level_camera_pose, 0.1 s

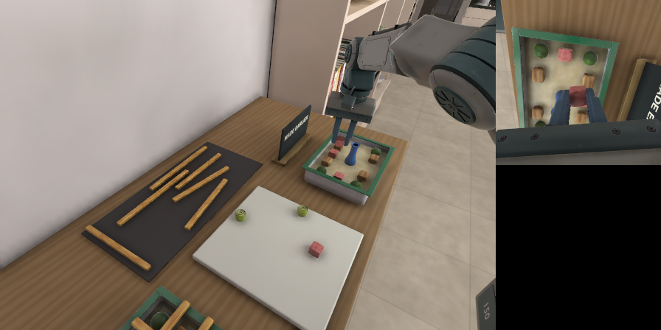R 269 409 648, 0 100 0, -93 0 37, 22. Base. Camera 537, 3 62 79, 100 -4 0
R567602412500600500407500537022 B500500500

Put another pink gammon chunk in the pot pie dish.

R577602422500600500410500545020
